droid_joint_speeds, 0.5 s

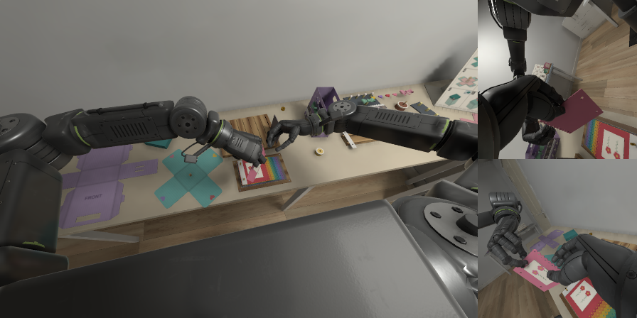R joints 65 79 -89 114 159 -47 -24, 361 -173 1031, -55 74 -38, 80 60 -1, 16, tips 13 25 105, 17 53 105, 3 54 105, -11 54 102, -23 56 92. L joints 81 28 -89 121 104 -41 -54, 315 -98 1043, 12 -40 -91, 65 72 -23, 0, tips 13 -35 104, 19 -44 105, 6 -45 105, -9 -36 47, -18 -35 43. Torso joints 768. Base. Head -12 60. Camera 118 -15 1421, 49 -10 -87, -20 -98 0

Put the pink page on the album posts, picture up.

[-0.02, 0.00, 0.00, 0.03, -0.01, 0.04, 0.00, 0.81, 0.000, 0.000, 0.000, 0.000, 0.000, 0.000, 0.000, 0.000, 0.000, 0.000, 0.000, 0.000, 0.000, 0.000, 0.000, -0.02, 0.02, 0.00, 0.06, -0.03, 0.01, 0.00, 1.00, 0.000, 0.000, 0.000, 0.000, 0.000, 0.000, 0.000, 0.000, 0.000, 0.000, 0.000, 0.000, 0.000, 0.000, 0.000, 0.000, 0.000, 0.000, 0.000, 0.00, 0.00]
